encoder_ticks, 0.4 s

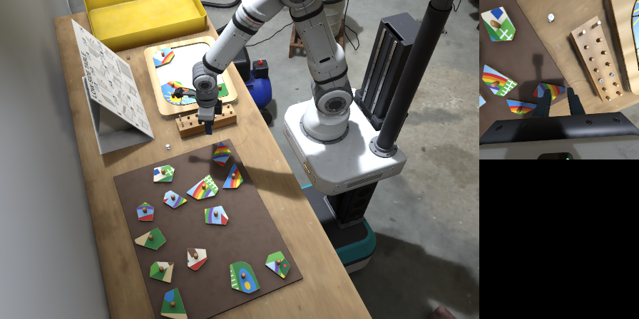R joints 16 16 130 0 34 8, 429 -107 978, 0 0 -100, -41 -91 0, 30. Torso joints 543. Base. Camera 652 827 2078, -20 -56 -80, -94 34 -1
2231,2229,3528,2043,2436,2144,30,543,0,0,2048

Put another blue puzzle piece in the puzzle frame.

2061,2194,3587,2045,2412,2393,30,543,0,0,2048
